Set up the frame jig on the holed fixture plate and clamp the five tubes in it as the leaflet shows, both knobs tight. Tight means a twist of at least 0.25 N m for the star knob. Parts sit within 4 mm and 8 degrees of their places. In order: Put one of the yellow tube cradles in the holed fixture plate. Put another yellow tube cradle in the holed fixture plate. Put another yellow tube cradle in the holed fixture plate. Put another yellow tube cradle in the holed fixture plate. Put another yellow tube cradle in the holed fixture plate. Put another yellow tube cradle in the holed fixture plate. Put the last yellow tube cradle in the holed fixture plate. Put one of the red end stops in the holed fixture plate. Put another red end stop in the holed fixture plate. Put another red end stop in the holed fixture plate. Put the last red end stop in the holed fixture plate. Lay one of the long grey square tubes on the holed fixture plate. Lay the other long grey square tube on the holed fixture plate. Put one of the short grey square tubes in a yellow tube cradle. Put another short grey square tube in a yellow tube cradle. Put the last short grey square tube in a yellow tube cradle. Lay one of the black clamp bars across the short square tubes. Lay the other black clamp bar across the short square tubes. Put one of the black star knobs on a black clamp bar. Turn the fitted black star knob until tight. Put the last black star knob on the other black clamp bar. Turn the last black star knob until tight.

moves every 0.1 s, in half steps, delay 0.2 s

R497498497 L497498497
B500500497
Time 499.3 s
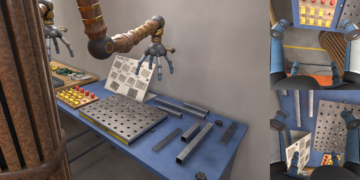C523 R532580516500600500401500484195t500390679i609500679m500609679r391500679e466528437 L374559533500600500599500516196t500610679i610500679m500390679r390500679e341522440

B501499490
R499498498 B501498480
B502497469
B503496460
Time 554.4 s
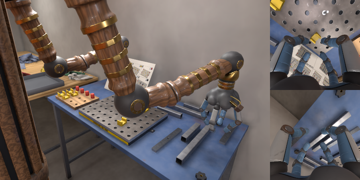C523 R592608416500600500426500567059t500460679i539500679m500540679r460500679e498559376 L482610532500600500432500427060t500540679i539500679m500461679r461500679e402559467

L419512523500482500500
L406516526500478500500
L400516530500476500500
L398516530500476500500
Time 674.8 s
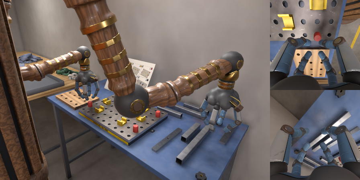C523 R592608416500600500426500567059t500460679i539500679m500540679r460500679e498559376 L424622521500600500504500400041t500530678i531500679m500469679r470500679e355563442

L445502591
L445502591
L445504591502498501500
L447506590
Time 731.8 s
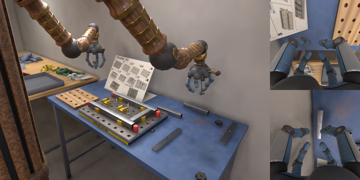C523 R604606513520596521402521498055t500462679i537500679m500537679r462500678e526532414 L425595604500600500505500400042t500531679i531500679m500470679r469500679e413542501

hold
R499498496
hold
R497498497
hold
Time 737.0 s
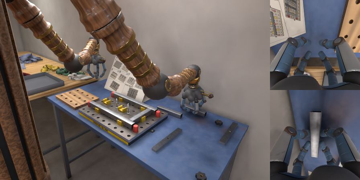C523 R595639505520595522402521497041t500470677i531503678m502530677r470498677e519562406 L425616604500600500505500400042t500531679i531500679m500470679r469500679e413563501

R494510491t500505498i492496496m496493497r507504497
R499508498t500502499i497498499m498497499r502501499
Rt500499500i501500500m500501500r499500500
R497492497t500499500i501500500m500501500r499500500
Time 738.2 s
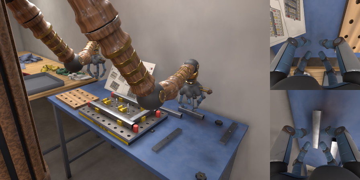C523 R591628501520595522402521497051t500464678i536501678m501535678r465499678e515566400 L425616604500600500505500400042t500531679i531500679m500470679r469500679e414563501

Rt500499500m500501500
hold
hold
R502494501491500506500t500498500i503500500m500503500r497500500
R505492505483500513500
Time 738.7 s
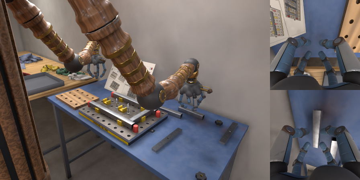C523 R591628501519596522402521497054t500463679i537500679m500537678r463500678e515566400 L425616604500600500505500400042t500531679i531500679m500470679r469500679e414563501

R509492510479500516500t500498500
R507496511480500518500
R508494508482500517500
R505494505484500517500
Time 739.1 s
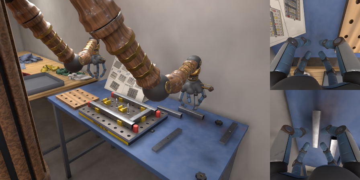C523 R592627502512599512401512495059t500461679i540500679m500540678r460500678e522558408 L425616604500600500505500400042t500531679i531500679m500470679r469500679e414563501

R502494501490500511500
R499494498497500503500
hold
hold
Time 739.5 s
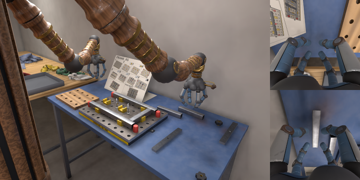C523 R593627503500600500400500494060t500460679i540500679m500540678r460500678e530546419 L425616604500600500505500400042t500531679i531500679m500470679r469500679e413563501

R499514496500502500500
R499530496502504499500
R497540497502506499500
R497542495500506500500
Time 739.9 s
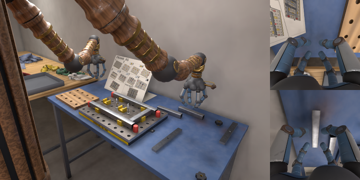C523 R593629503500600500400500495060t500460679i540500679m500540678r460500678e530545420 L425616604500600500505500400042t500531679i531500679m500470679r469500679e413563501

R497534497
R498526499
R499512496
hold
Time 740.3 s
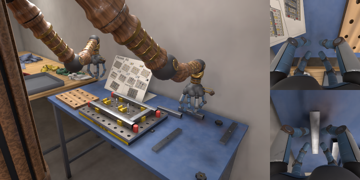C523 R593637503500600500400500498060t500460679i540500679m500540678r460500678e529544422 L425616604500600500505500400042t500531679i531500679m500470679r469500679e413563501

R499498496
Rt500503500i498500500m500498500r502500500
Rt500505500i496500500m500496500r504500500
Rt500505500i496500500
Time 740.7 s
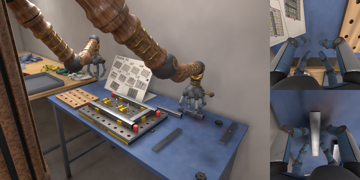C523 R593640503500600500400500498060t500460679i540500679m500540678r460500678e529544423 L425616604500600500505500400042t500531679i531500679m500470679r469500679e413563501

Rt500505500i495500500m500496500r504500500
Rt500505500i495500500m500496500r504500500
Rt500505500i495500500m500496500r504500500
Rt500501500i501500500m500501500r504500500
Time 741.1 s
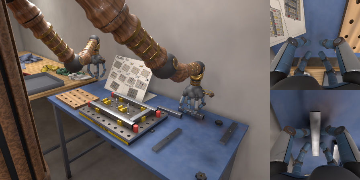C523 R593640503500600500400500498051t500466679i536500679m500536679r464500678e529544423 L425616604500600500505500400042t500531679i531500679m500470679r469500679e413563501

Rt500499500r504500501
Rr504500501
Ri500499500r505500500
Rt500504498i495499498m499495498r504500497
Rt500508497i489499496m499490496r509500495
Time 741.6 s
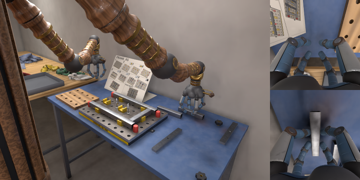C523 R593640503500600500400500498049t500467679i536501679m501536679r469500680e529544423 L425616604500600500505500400042t500531679i531500679m500470679r469500679e413563501

Rt500511496i484500494m499485494r514501493
Rt500510496
R497494497i487498494
R497488497i488495495r511503495
R497482497m497489496r511504495
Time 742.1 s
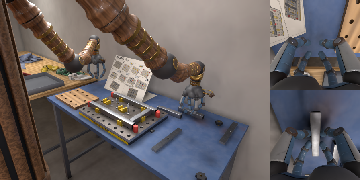C523 R593640503500600500400500498041t500471678i531503678m502532677r473498677e529544423 L425616604500600500505500400042t500531679i531500679m500470679r469500679e413563501

R499484496i489494495m496489496
hold
R497494497
Ri488493495r510505495
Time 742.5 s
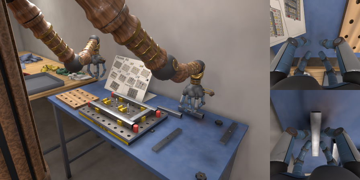C523 R593638503500600500400500498041t500471678i531503678m502532677r473498677e529545422 L425616604500600500505500400042t500531679i531500679m500470679r469500679e413563501

hold
hold
R497486497i488492495m495489495r510506495e503480510 L499488498e502486508
R497470497e503464510 L499474498e502470508
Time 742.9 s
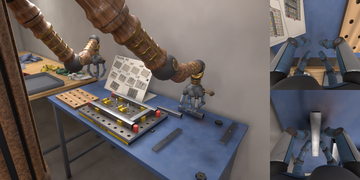C523 R593637503500600500400500498041t500471678i531503678m502532678r473498677e529545422 L425616604500600500505500400042t500531679i531500679m500470679r469500679e413563501

R499456496e505450511 L499458496e504458507
R499446496i488491494m494489495e504450509 L497448497e504454507
R497450497e504450509 L497454497e504456507
R497458497e503448512 L499460498e504456507
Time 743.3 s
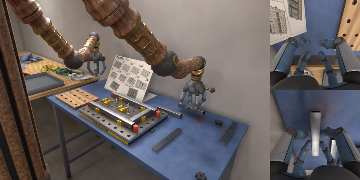C523 R593631503500600500400500498041t500471678i531502678m502532677r473498677e529540421 L425609604500600500505500400042t500531679i531500679m500470679r469500679e414558501

R497460497m493490495r510507495e504448514 L499462498e502456508
R498460499e504448514 L499462498e502456508
R499460496i489490495r510508495e505448511 L499462496e503456505
R499466496e504446514 L499466496e502456506
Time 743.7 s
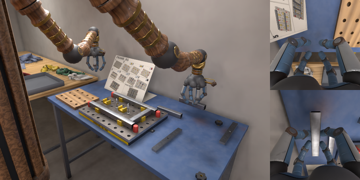C523 R593621503500600500400500498041t500471678i531502678m502532677r473498677e529532421 L425600604500600500505500400042t500531679i531500679m500470679r469500679e414550502

R497478497e504454515 L499480496e502466506
Re504472515 Le502482506
hold
Rt500509496m492490496r510508495
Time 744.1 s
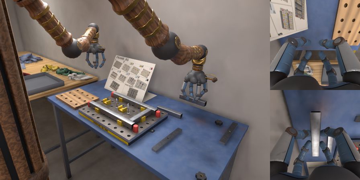C523 R593616503500600500400500498041t500471678i531502678m502532677r473498677e529524422 L425595604500600500505500400042t500531679i531500679m500470679r469500679e413542501

hold
hold
R493486496502504499500
R485474498502508499500
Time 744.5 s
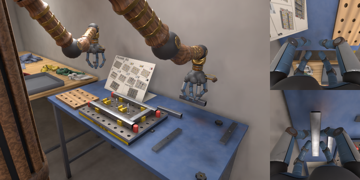C523 R593616503500600500400500498041t500471678i531502678m502532677r473498677e529524422 L425595604500600500505500400042t500531679i531500679m500470679r469500679e413542501

R463470501500514500500t500509495m491489495r511509495
R441470505500520500500
R417478507498526501500
R402482511499530502500r510509495 L498498499
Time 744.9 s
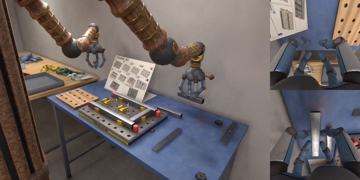C523 R587612504501600501400501507041t500471678i531502678m502532677r473498678e527528419 L425595604500600500505500400042t500531679i531500679m500470679r469500679e413542501

R392488513501532502500
R392494513500532500500
R392498513498532501500
R392498513499532502500
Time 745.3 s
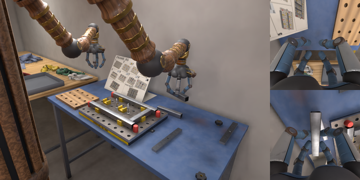C523 R566609506501600501405500530041t500471678i531502678m502532677r473498678e515539414 L424595604500600500505500400042t500531679i531500679m500470679r469500679e413542501

R394498513501532502500
R393498511501532502500
R391498512501532502500
R392498513501532502500
